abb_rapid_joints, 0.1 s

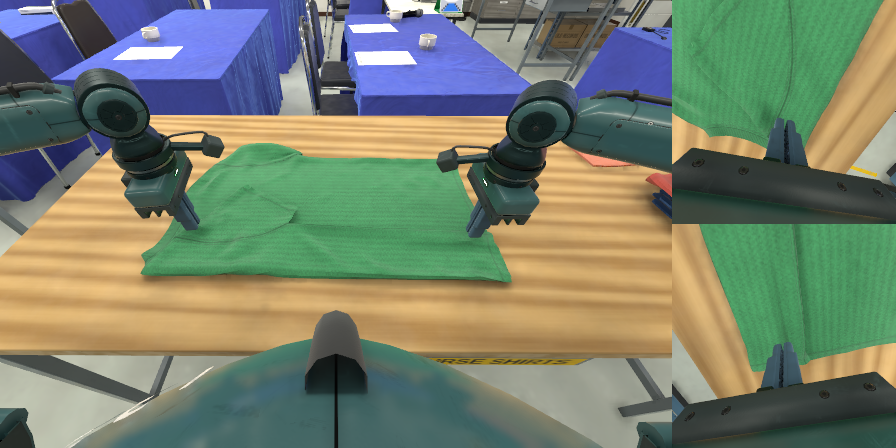R joints 94 57 -94 114 90 -88 -34, 419 -244 866, 2 -2 -100, 100 1 2, 2. L joints 101 59 -102 113 93 -84 -30, 426 254 878, 4 -1 -100, -99 -12 -4, 3. Torso joints 298. Base. Head 0 48. Camera 108 0 1224, 67 0 -74, 0 -100 0
T_ROB_R: MoveAbsJ [93.7,57.4,-94.4,114.1,89.8,-88.4,-33.8], vmax, fine, tool0;
T_ROB_R: g_MoveTo 2.1;
T_ROB_L: MoveAbsJ [101.4,59.1,-101.6,113.4,93.0,-84.1,-29.7], vmax, fine, tool0;
T_ROB_L: g_MoveTo 2.8;
Set_torso [298.2];
Set_base [0.0,0.0,0.0];
Set_head [0.0,48.1];

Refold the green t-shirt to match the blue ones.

T_ROB_R: MoveAbsJ [91.7,57.2,-95.2,117.2,88.7,-87.3,-30.6], vmax, fine, tool0;
T_ROB_R: g_MoveTo 0.0;
T_ROB_L: MoveAbsJ [99.1,61.8,-102.7,116.1,91.5,-83.2,-33.5], vmax, fine, tool0;
T_ROB_L: g_MoveTo 0.0;
Set_base [0.2,0.0,0.0];
